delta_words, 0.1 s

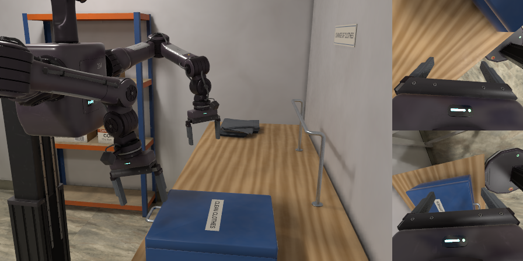R -138 413 857, 23 97 -4, -93 23 29, 110. L 33 401 1363, 8 100 -2, -88 6 -47, 110. Base. Camera 674, 0 26 97, 100 0 0

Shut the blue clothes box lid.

done
